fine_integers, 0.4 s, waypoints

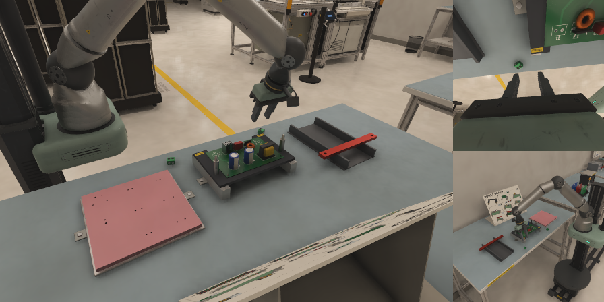R 511 -267 85, 0 38 -93, -100 3 1, 39. Base. Camera 31 -851 460, 43 70 -56, 86 -51 2
51099,-26732,8521,-19832,20381,3934,3913,0,0,0

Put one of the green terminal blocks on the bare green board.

54032,-24974,6325,-23846,14818,6193,3913,12,-1,1
